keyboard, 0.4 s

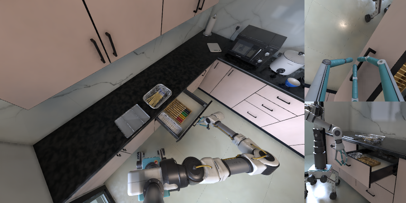R 509 1096 349, -12 99 12, -69 -17 70, 17, tips 0 -15 199, 14 6 199, -13 6 199. Base. Camera 1165, -1 87 50, 100 1 0

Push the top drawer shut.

> a49 f1 w50 i3 j3 z6 index -1 1 0 middle -1 1 0
